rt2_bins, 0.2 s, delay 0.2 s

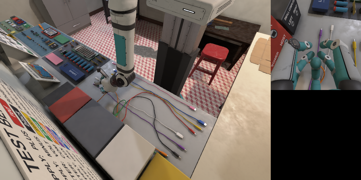R 540 -99 70, 22 -69 -69, -73 36 -59, 25, tips 0 -29 146, 28 -9 147, 7 10 146, 12 -17 93, -11 -3 146. Base. Camera 717 393 669, -40 -44 -80, -72 70 -3

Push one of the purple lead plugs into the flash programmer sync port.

0 127 127 127 129 128 119 214 128 128 128 128 128 128 128 128 128 128 128 128 128 128 128 128 128 128
